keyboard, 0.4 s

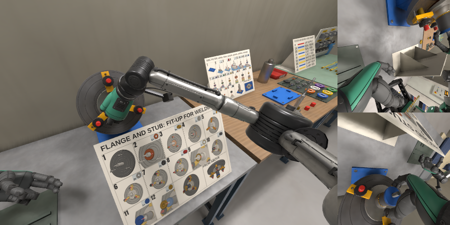R -175 302 416, -42 43 80, -40 70 -59, 68, tips 15 6 124, 24 88 126, 6 88 125, -10 41 60, -22 40 54. L -323 380 168, 94 -6 -33, -23 -83 -50, 75, tips 15 -2 124, 23 -92 126, 6 -91 125, -10 -40 66, -22 -39 60. Base. Head -10 36. Camera 544, 0 62 78, 100 -1 0

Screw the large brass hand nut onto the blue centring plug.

R> d20 r15 s24 ring 0 0 6 little 0 0 3
